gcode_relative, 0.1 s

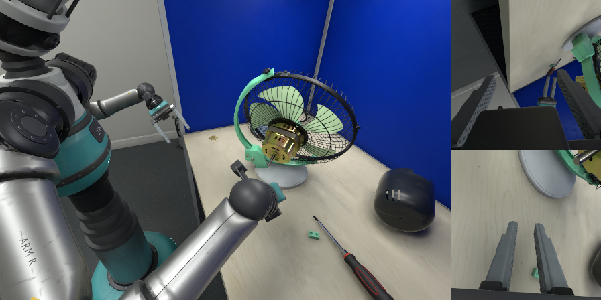R 472 -199 79, 51 48 -72, 84 -9 54, 21. L 273 200 97, 39 -75 -53, 89 17 42, 80. Camera 256 -515 507, 22 78 -58, 95 -30 -3

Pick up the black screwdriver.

T1 G91 G1 X14.0 Y-20.6 Z-3.3 A-4.1 B3.1 C-0.8 S21.4
